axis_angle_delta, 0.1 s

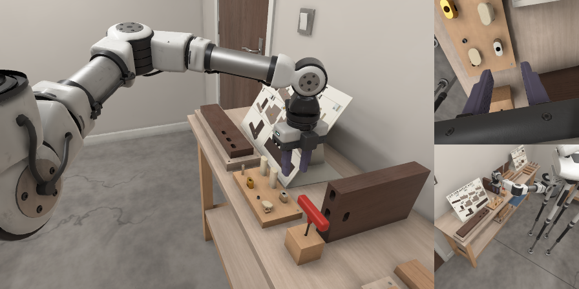R 752 -66 129, 1 -1 -100, 90 -43 1, 38. Base. Camera 274 -323 507, 57 64 -52, 74 -67 -2

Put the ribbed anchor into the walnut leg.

position: -0.4 0.7 -3.2
